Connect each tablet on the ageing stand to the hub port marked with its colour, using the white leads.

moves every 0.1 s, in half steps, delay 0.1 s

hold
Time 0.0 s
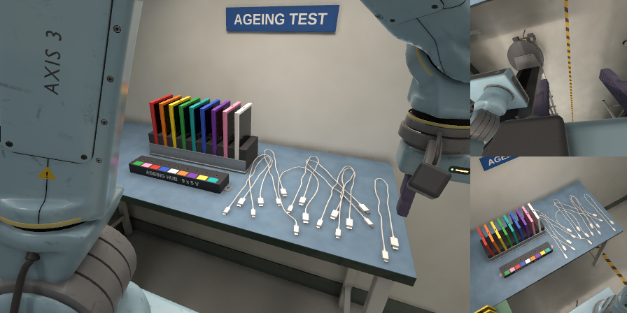C527 R548553319500600500592500461072e477466303

B504500500
B513500500
B519500500
hold
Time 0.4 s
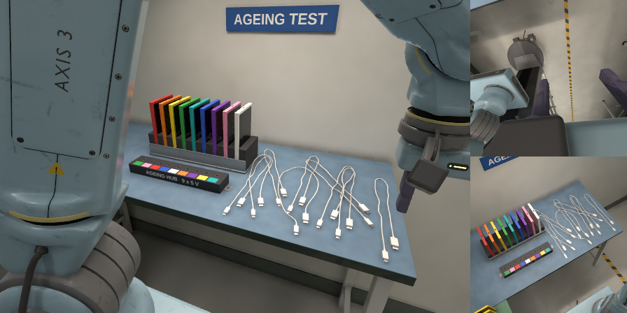C527 R550553324500600500592500461072e478466307

hold
hold
hold
hold
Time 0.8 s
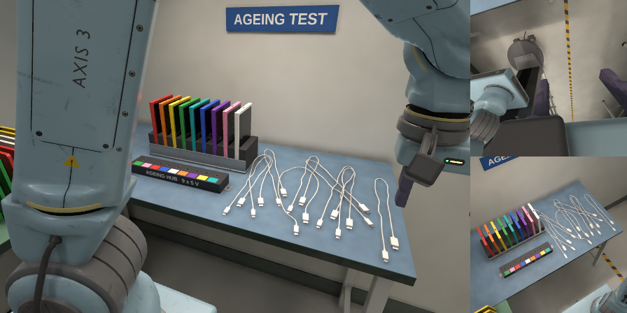C527 R550553324500600500592500461072e479466308

hold
hold
hold
R507510525499502501460
R513522555496504502460
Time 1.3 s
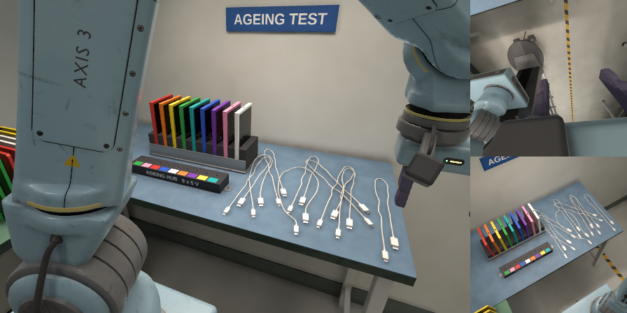C527 R550553324500600500592500461072e480467308

R522534584493506505460
R525538601490506505460
R530544610490506505500
R527542610492508503500
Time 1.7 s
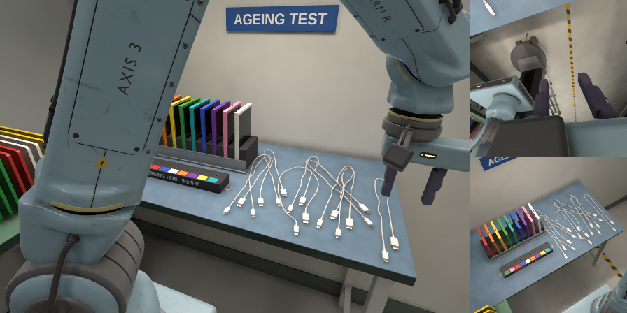C527 R555561344497600494590501457028e494473317

R527542608492508503500
R526544609492508506500
R526544609492508506500
R527544610492506503500
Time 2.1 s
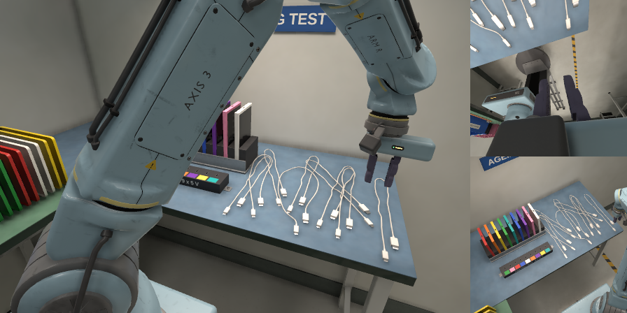C527 R561570367492599488588501452022e508484333

R529542609492506503500
R529542609490508505500
R527542605493508505500
R524540602493506505500
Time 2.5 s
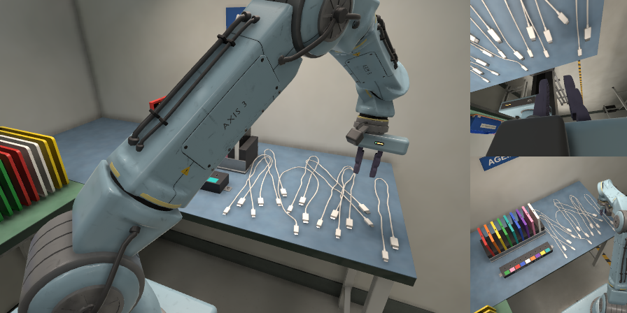C527 R567579391488598482585500447022e517502352

R522534587493506505500
R518528573495504503500
R518524564496504502500
R514522553496504502500
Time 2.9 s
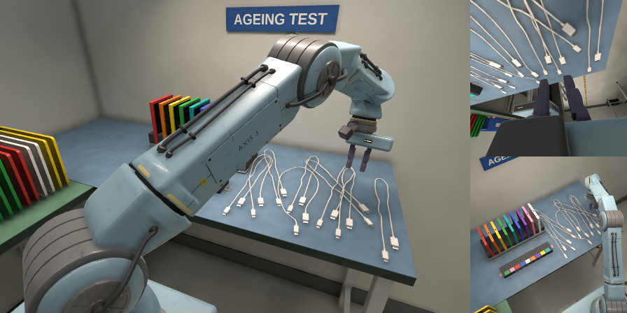C527 R571586409484596478583500444022e522524367

R511516542
R508512534499502501500
R504508520
hold
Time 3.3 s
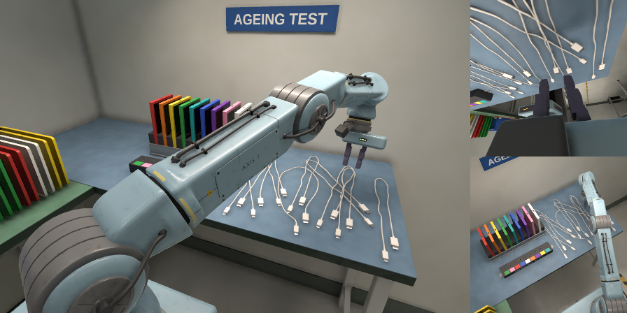C527 R573590418482595476581500442022e523542374

hold
hold
R483502501499496499500
R465502501497494500500
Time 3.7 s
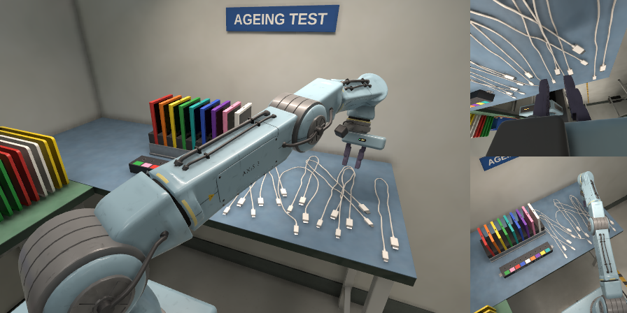C527 R573590418482595476582500442022e522538374

R446500500499490501500
R433506499499488501500e474416484
R416504500496484502500e467420486
R407506502496482502500
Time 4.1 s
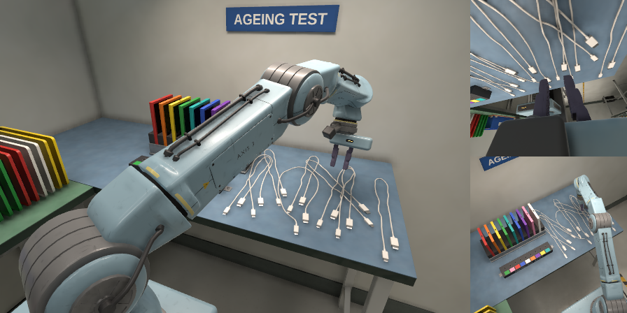C527 R560591418484595473586500449022e516521371

R398508503496480502500
R397506501495480503500
R405506501495482503500
R424506501496486502500
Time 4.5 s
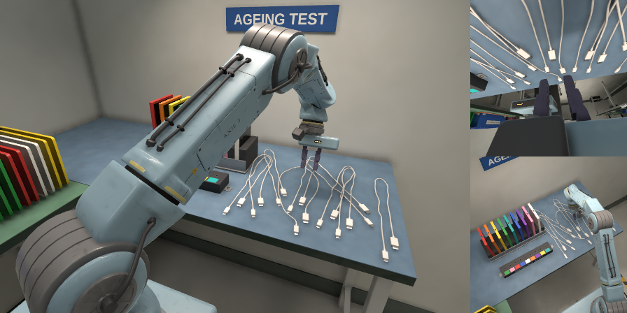C527 R538592418487594467593500462022e506509371

R441504500499490501500
R465502501499494501500
hold
hold
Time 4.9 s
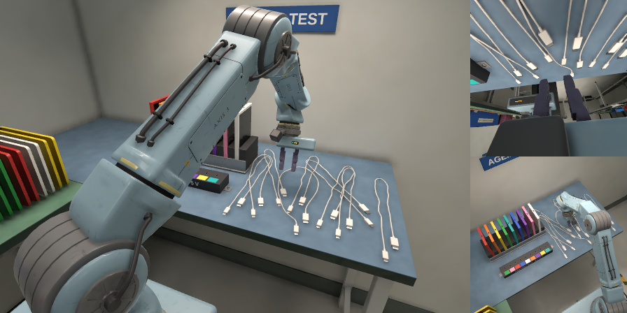C527 R528593418488593465595500468022e503506372

hold
hold
R508508488489498503500
R517514475475494507500
R525522463464492510500
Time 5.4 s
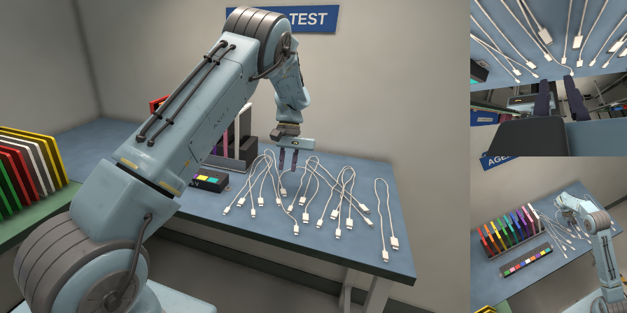C527 R529594416487590459595500469022e504510374

R529526453455490511500
R531528450451488513500
R529526453451488513500
R525520463461492511500
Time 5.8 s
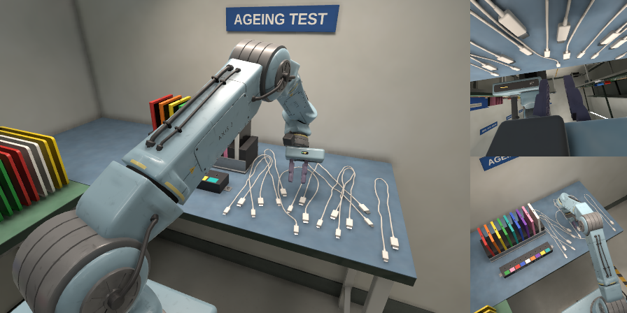C527 R535599406485571431597499477022e505525383

R517514475472494507500
R509506487486498504500
R501502496
hold
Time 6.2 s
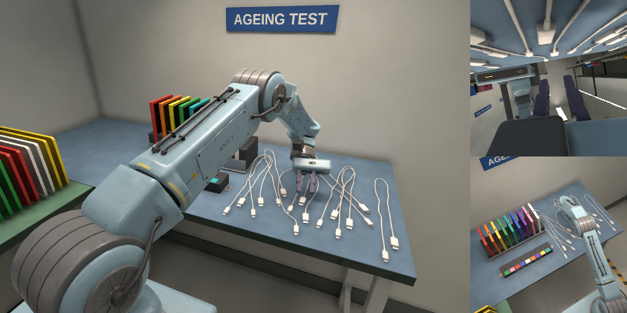C527 R538602402484557420598500480022e505532386

hold
R500508492
R499514480500502500500
R498522472500504500500
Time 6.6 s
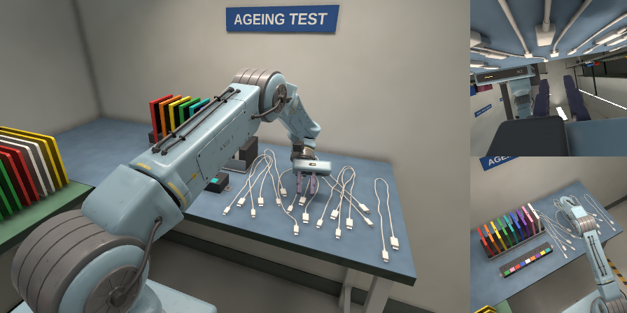C527 R538604400484557420598500480022e506531385

R498526466500504500500
R498532463500504500500
R498532469500504500500
R499528480e518508489
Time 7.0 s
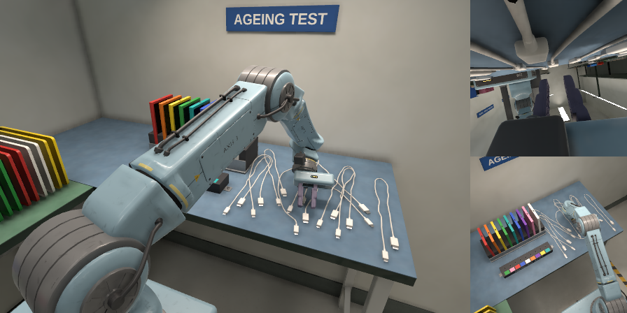C527 R538610393481557420597500477022e509530382

R500522492500502500500
hold
R500504500
hold
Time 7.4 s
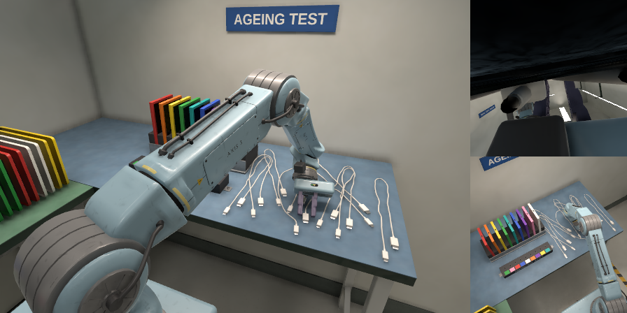C527 R538613391480557420597500476022e511532381

hold
R500502500
R500504500
R500508500
R500508500
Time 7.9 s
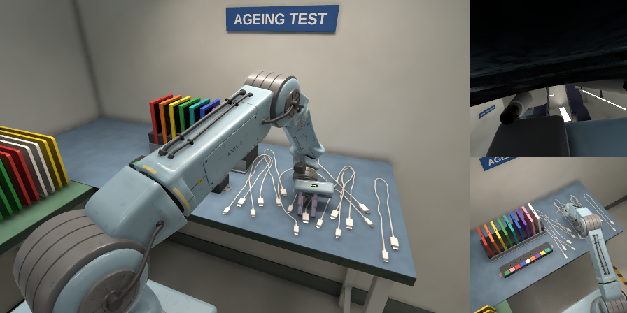C527 R538614391480557420597500476022e511532381

R500508500
R500500500
hold
hold
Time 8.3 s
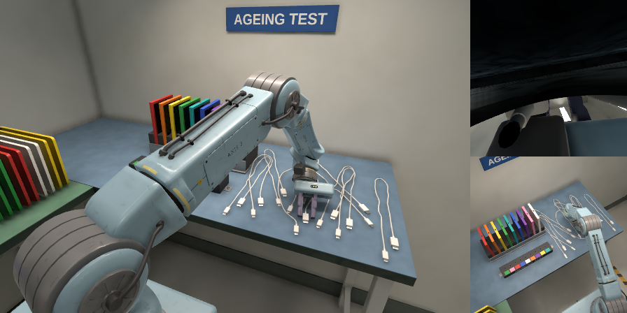C527 R538614391480557420597500476022e511533382

hold
hold
hold
R500500500500500500478
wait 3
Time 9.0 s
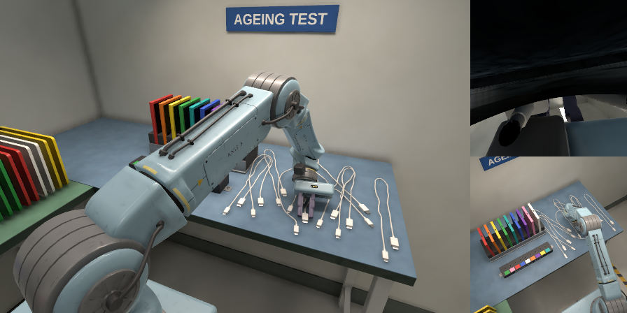C527 R538614391480557420597500476015e511533382

hold
hold
hold
hold
R498472496
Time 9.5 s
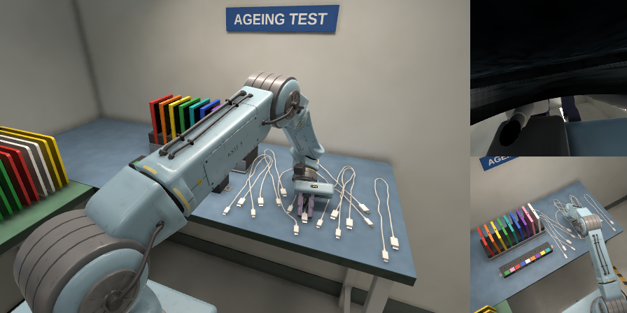C527 R538614391480557420597500476014e511533382

R491442495504498501500
R473422503516488506500
R454422515528480514500
R441440530536474519500
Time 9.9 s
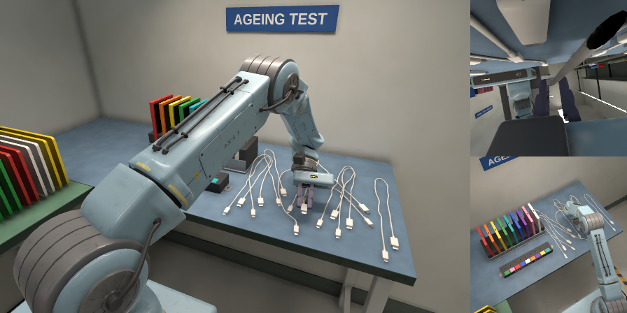C527 R534602392483563424598505482014e507516376

R438466539539470522500
R434478543542470522500
R434480543542472522500
R434478543544470520500
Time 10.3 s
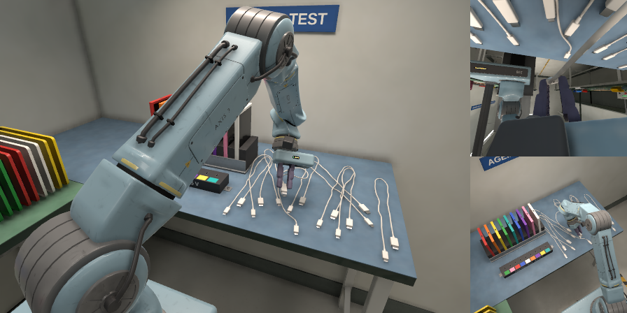C527 R520594400486581442597522508014e502502368

R430480545544470520500e494458459
R429480544541472520500
R426482549542470522500
R419484554544470523500
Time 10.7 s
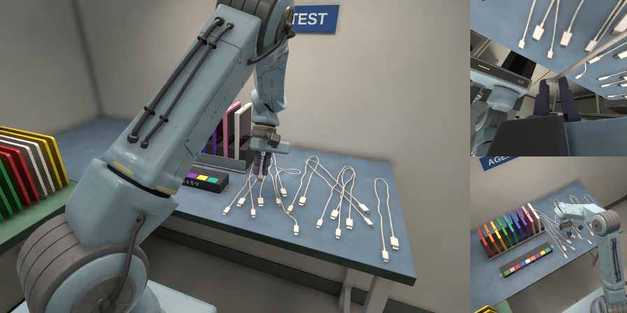C527 R505589409483593466588530538014e501494361

R417486554542470522500
R410488559542470522500
R403492561542470522500
R396496565544470523500
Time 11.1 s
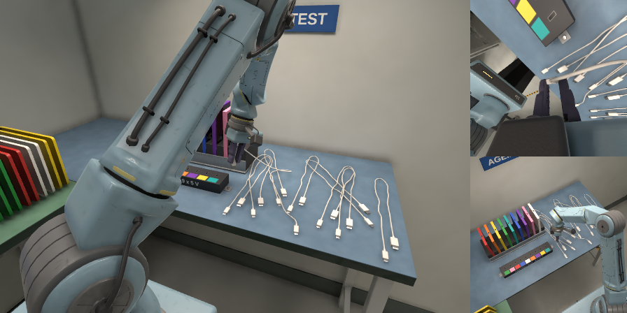C527 R486586422473596491571526565014e501492358

R389498570544470523500e521528516
R386500573542470522500e523540528
R385506571542472522500
R394524564536476519500
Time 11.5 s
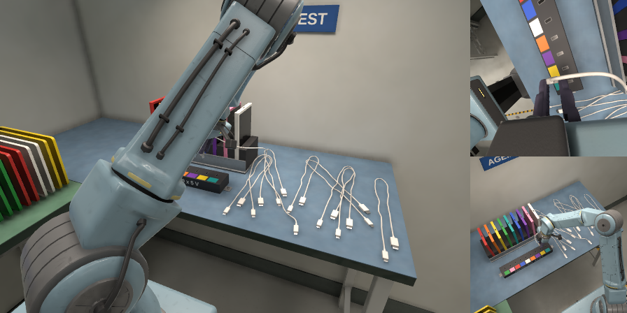C527 R462586436457589513550511586014e504500364

R415544550528482514500
R447550533516488509500
R477544514
R495526503
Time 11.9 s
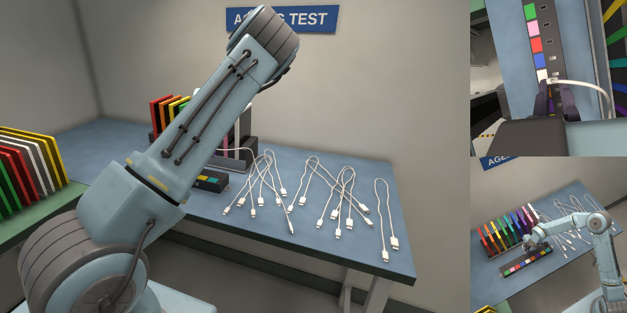C527 R446594445447582522539500592014e506510373

hold
R501502499
hold
hold
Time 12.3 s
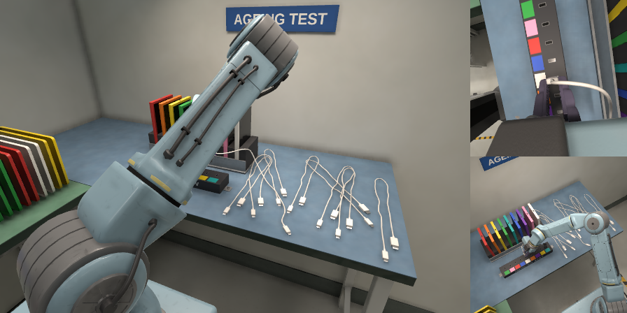C527 R446596446447582522539500592014e505511373

hold
R501508501
R504516501
R503520500
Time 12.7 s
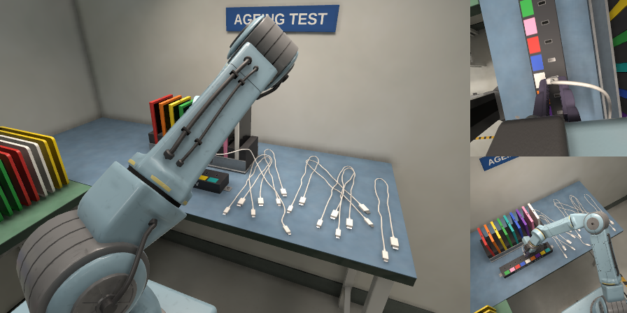C527 R446598446447582522539500592014e506512374

R500520500
R500518500
R500514500
R500510500
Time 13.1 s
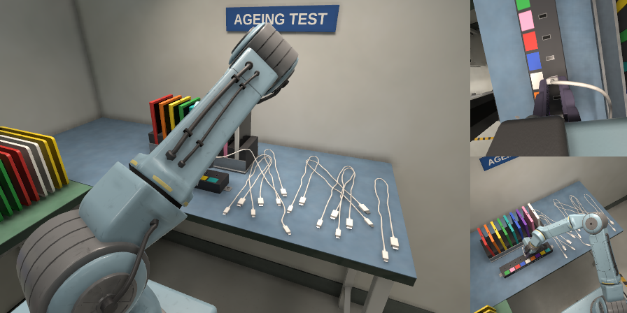C527 R446601446447582522539500592014e506514375

R500510500
R500512500
R500514500500500500500
hold
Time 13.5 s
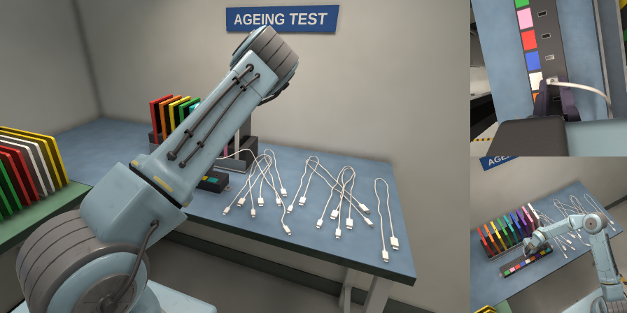C527 R446602446447582523539500592014e507515376

hold
R500516500
R500520500
R500524500
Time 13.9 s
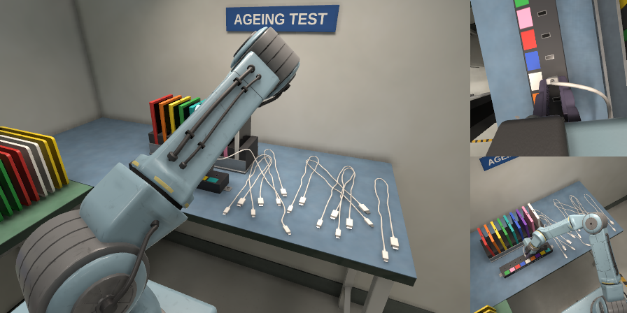C527 R446603446447581523539499592014e507516376

R500526500
R500520500
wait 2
R500512500
R500506500
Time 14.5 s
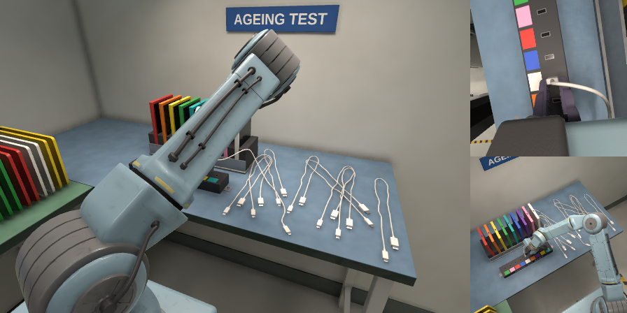C527 R446604446446581523539499592014e507516376

R500502500
R500498500499500499510
R500498500499500499508
hold
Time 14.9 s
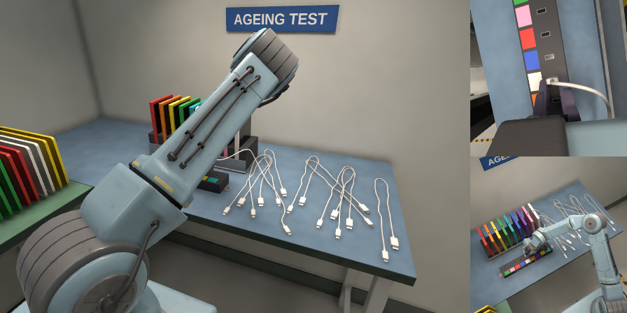C527 R446604446447582522539500592016e507515376

hold
R503496500
R515474492
R532454483499502499495
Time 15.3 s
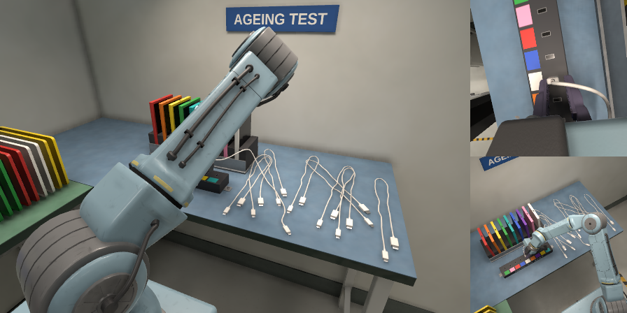C527 R446603445447582522539500592023e507514374

R555454469487510494500
R570468458474518487500
R577486453465524482500
R578498452462528479500
